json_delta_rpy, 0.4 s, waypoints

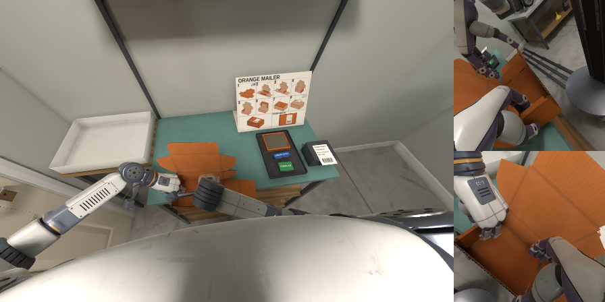R 309 44 962, -18 5 -98, 98 0 -18, 83, tips 15 -2 124, 21 96 125, 4 96 125, -13 97 122, -27 95 107. L 355 185 892, 2 0 -100, 20 98 0, 6, tips 18 -36 124, 24 -57 124, 6 -57 123, -10 -43 54, -22 -42 51. Base. Head -9 57. Camera 115 -12 1568, 54 -8 -84, -15 -99 0

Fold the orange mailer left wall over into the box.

{"right": {"position": {"x": 2.1, "y": 0.8, "z": -0.1}, "rotation": {"roll": 0.0, "pitch": 0.1, "yaw": 0.0}, "thumb": {"thumb_x": 0.2, "thumb_y": -0.3, "thumb_z": 0.0}, "index": {"index_x": 0.1, "index_y": 0.1, "index_z": 0.0}, "middle": {"middle_x": 0.0, "middle_y": -0.2, "middle_z": 0.0}, "ring": {"ring_x": 0.0, "ring_y": -0.2, "ring_z": 0.0}, "little": {"little_x": -0.5, "little_y": 1.9, "little_z": -0.9}}, "left": {"position": {"x": -3.1, "y": 2.5, "z": -22.1}, "rotation": {"roll": 0.1, "pitch": 1.3, "yaw": 0.2}, "grip": 0.00, "thumb": {"thumb_x": -2.0, "thumb_y": -12.9, "thumb_z": -4.5}, "index": {"index_x": -1.0, "index_y": 4.7, "index_z": -1.8}, "middle": {"middle_x": 0.0, "middle_y": 1.6, "middle_z": -1.1}, "ring": {"ring_x": -0.2, "ring_y": 0.0, "ring_z": 3.0}, "little": {"little_x": 0.4, "little_y": 0.0, "little_z": 0.2}}, "base": {"forward": 0.0, "left": -0.1, "turn_left": 0.0}, "head": {"pan": 0.1, "tilt": 0.0}}
